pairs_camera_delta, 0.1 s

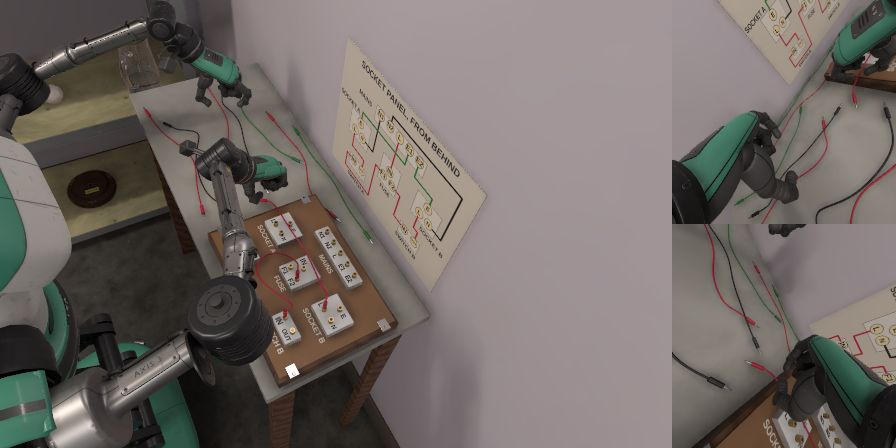R -155 -65 1048, 7 64 76, 51 -68 53, 5, tips 18 32 107, 18 62 108, 6 43 74, -10 40 66, -22 39 60. L -256 -272 1090, -11 57 82, -99 -1 -12, 37, tips 15 -11 112, 15 -82 113, 6 -44 74, -10 -40 66, -22 -39 59. Base. Camera 900, 10 -57 -82

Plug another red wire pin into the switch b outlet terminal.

R: position x=-9 y=+8 z=+31 rotation rx=-0.6 ry=-0.7 rz=-4.5 grip=+1 thumb thumb_x=+0 thumb_y=+0 thumb_z=+0 index index_x=+0 index_y=+0 index_z=+0 middle middle_x=+0 middle_y=+0 middle_z=+0 ring ring_x=+0 ring_y=+0 ring_z=+0 little little_x=+0 little_y=+0 little_z=+0 | L: position x=+0 y=+0 z=+0 grip=+1 thumb thumb_x=+0 thumb_y=+0 thumb_z=+0 index index_x=+0 index_y=+0 index_z=+0 middle middle_x=+0 middle_y=+0 middle_z=+1 ring ring_x=+0 ring_y=+0 ring_z=+0 little little_x=+1 little_y=+0 little_z=-1
